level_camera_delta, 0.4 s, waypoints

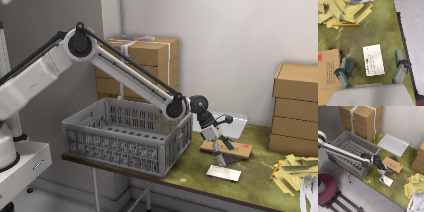R 269 659 1130, 50 84 -23, -42 0 -91, 126. Base. Camera 741, 0 36 93, 100 1 0

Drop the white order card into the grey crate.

R518528491501499501460 B500500500
